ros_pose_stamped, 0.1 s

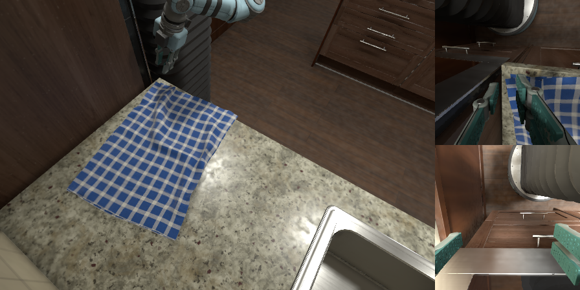R 223 -253 876, 0 0 -100, 0 100 0, 120. L 305 274 1001, 11 -31 -95, -2 95 -31, 26. Camera 747 768 1527, -46 -28 -85, -57 82 3
right_pose: {position: {x: 0.2229, y: -0.2525, z: 0.8761}, orientation: {x: 0.000, y: -1.000, z: 0.000, w: 0.000}}
right_gripper: {position: 0.1199}
left_pose: {position: {x: 0.3053, y: 0.2740, z: 1.0010}, orientation: {x: -0.016, y: 0.986, z: -0.156, w: 0.051}}
left_gripper: {position: 0.0257}

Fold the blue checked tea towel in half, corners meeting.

right_pose: {position: {x: 0.2227, y: -0.2523, z: 0.8762}, orientation: {x: 0.000, y: -1.000, z: 0.000, w: 0.000}}
left_pose: {position: {x: 0.3109, y: 0.2944, z: 1.0029}, orientation: {x: -0.020, y: 0.990, z: -0.131, w: 0.048}}
left_gripper: {position: 0.0377}
